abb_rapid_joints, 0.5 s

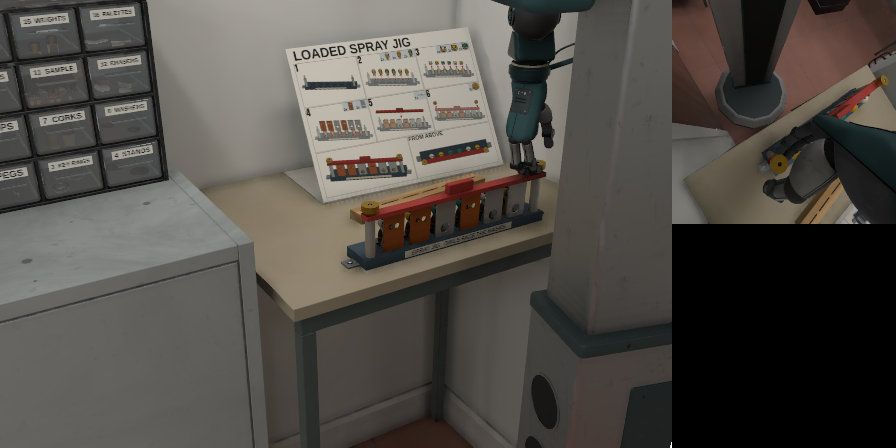R joints 10 69 121 -10 -132, 364 -88 123, 31 -51 -80, -42 68 -60, 39, tips 15 20 125, 24 73 125, 7 76 126. Torso joints 942. Base. Camera -722 516 551, 89 -20 -42, -23 -97 -2
MoveAbsJ [9.7,68.7,121.3,-9.6,-131.5], vmax, fine, tool0;
g_MoveTo 39.1;
Set_thumb [15.0,20.3,124.7];
Set_index [23.7,73.1,125.2];
Set_middle [6.6,75.6,125.6];
Set_torso [941.8];
Set_base [0.0,0.0,0.0];

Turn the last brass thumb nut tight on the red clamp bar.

MoveAbsJ [11.7,68.8,115.3,-3.5,-68.4], vmax, fine, tool0;
g_MoveTo 24.5;
Set_thumb [14.9,20.3,124.7];
Set_index [23.7,71.5,125.2];
Set_middle [6.3,70.2,124.8];
Set_base [0.1,0.0,0.0];
